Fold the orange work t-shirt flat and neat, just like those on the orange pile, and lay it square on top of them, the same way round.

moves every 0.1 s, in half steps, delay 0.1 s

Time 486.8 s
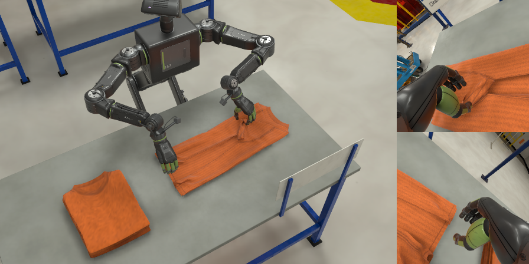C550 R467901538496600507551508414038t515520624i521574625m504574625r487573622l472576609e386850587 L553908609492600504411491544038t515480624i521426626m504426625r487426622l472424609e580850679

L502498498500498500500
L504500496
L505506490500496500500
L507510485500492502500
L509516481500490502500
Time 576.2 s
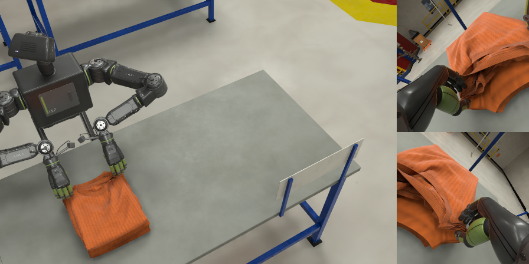C550 R357911509505599491549490413026t515526625i521567625m504567625r488566622l472568609e270858508 L404910536504600491455510589026t514474624i521433625m504433625r487433622l473432609e451844606

Rm500501500 L496498506504500502500i500496500
R498498502
Li500500501
hold
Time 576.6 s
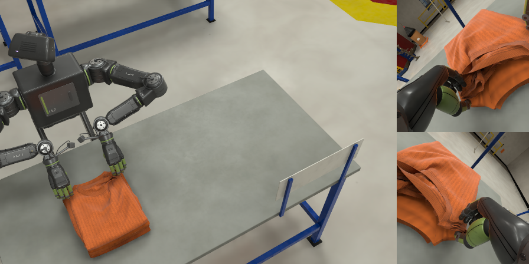C550 R356911509504600494549493413027t515526624i521568625m504568625r488568622l472570609e270858508 L404910537503600493455508589028t515474624i521429625m504432625r487432622l473430609e451844606

R500498502 Li500501501
Rl500501500
R498498504500500502500 L500500504i500501500
R496498506m500501500r500501500 L498500506502500502500m500499500r500499500l500499500
R493498513502500502500 L495500512504500502500
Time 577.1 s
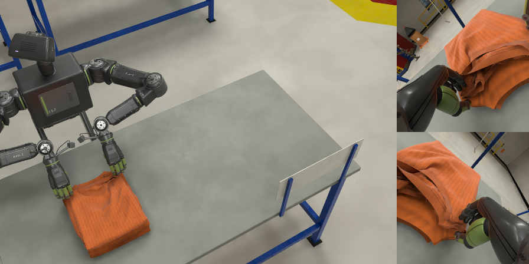C550 R356911510503600494549493413027t515526624i521568625m504568625r488568622l472571609e270857508 L404911537503600493455507589028t515474624i521430626m504432625r487432622l473430609e451844606

R489500519504500502500t500499500i500501500l500501500 L489498519504500502500t500501500
R487500521506500504500 L488498523506500502500i500501499
R488498523506500504500m500501500r500501500 L488498523506500504500t500501500m500499500r500499500l500499500
R488498523506500504500t500499500 L487500521506500504500
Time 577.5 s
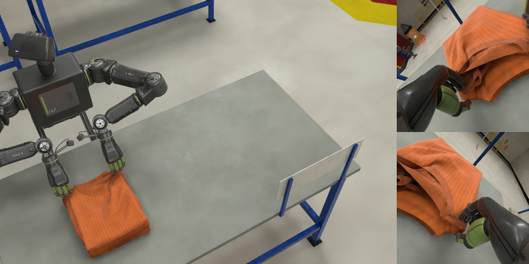C550 R354912514501600498549497413029t515525624i521569625m504569625r488569622l472571609e270858508 L401911541502600498455503589029t514475624i521431625m504431625r487431622l473429609e451843606

R488500523506500504500i500501500l500501500 L488500523506500504500t501501500i500499500m500499500r500499500l500499500
R487500521504500504500e500494500 L488498523504500502500
R487498521504500504500t500499500r500501500e496492498 L488498523504500502500t500501500m500499500r500499500l500499500
R488498523506500504500e498496500 L488500523506500504500t500501500e496492498
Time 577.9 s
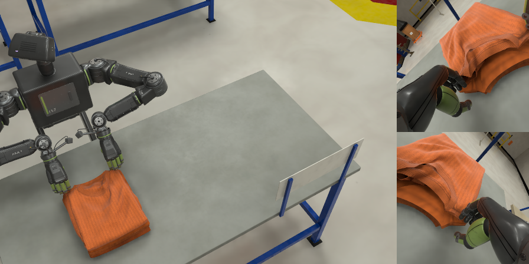C550 R351912519498600502549503413031t515524624i521570625m504570625r488570622l472572609e269857508 L398911546499600502455498589030t515476624i521431625m504430625r487430622l473428609e451843606

R488500523506500502500t500499500i500501500m500501500l500501500e500498502 L487500521506500504500t500501500i500499500l500499500
R489498519504500502500e496500500 L489498517504500502500
R493498513 L493498513504500502500
R497496508502500502500 L497496508
